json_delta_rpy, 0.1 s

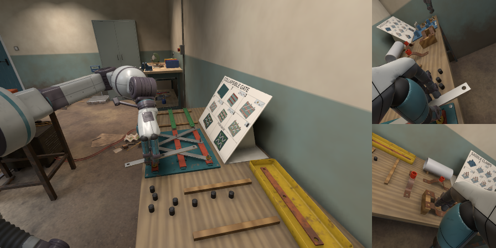R 629 -171 171, 0 0 -100, 100 0 0, 119, tips 21 -14 152, 30 130 154, 6 130 155. L 613 253 67, 1 -6 -100, -54 84 -6, 14, tips 21 -41 152, 34 -75 155, 8 -76 154. Camera 826 -196 424, -16 89 -43, 99 17 -2

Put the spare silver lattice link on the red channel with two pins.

{"right": {"position": {"x": 0.1, "y": 0.0, "z": 0.0}}, "left": {"position": {"x": 11.9, "y": 17.6, "z": -0.8}, "rotation": {"roll": -0.1, "pitch": -0.4, "yaw": 5.3}, "grip": 0.00}}
